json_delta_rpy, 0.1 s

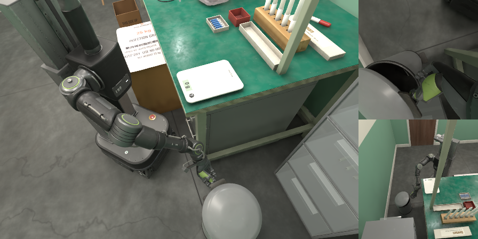R 613 -120 393, 88 -30 -38, -36 11 -93, 34, tips 16 25 113, 25 75 114, 6 75 114, -11 75 111, -28 75 99. Camera 688 -378 1315, -35 45 -82, 87 49 -10

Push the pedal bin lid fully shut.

{"arm": {"position": {"x": -3.4, "y": 2.0, "z": -16.2}, "grip": 0.41}}
